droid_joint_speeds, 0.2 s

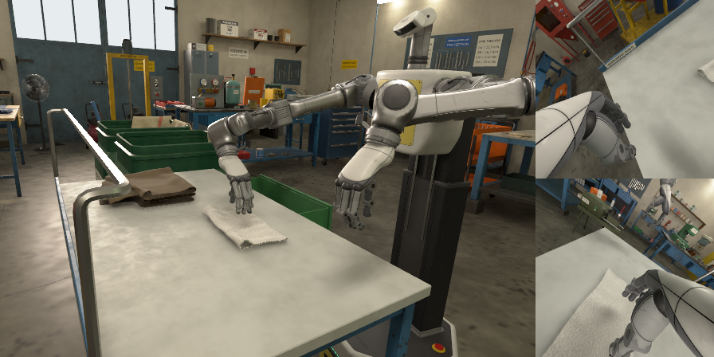R joints 71 21 -61 64 99 -65 -51, 703 53 875, -1 1 -100, -12 99 1, 82, tips 11 2 134, 25 100 136, 7 100 135, -11 100 132. L joints 50 91 -57 117 72 -66 59, 576 468 984, -25 -6 -97, -94 -24 25, 30, tips 15 -28 135, 24 -73 135, 7 -73 135, -11 -74 131. Torso joints 720. Base. Camera 993 1029 1236, -35 -90 -26, -94 35 4

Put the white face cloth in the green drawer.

[-0.06, -0.09, 0.02, -0.14, 0.01, 0.00, -0.27, 0.21, 0.000, 0.000, 0.000, 0.000, 0.000, 0.000, 0.000, 0.000, 0.000, 0.000, 0.000, 0.000, 0.00, 0.00, 0.00, 0.01, 0.00, 0.00, 0.00, 0.72, 0.000, 0.000, 0.000, 0.000, 0.000, 0.000, 0.000, 0.000, 0.000, 0.000, 0.000, 0.000, 0.000, 0.000, 0.000, 0.00]
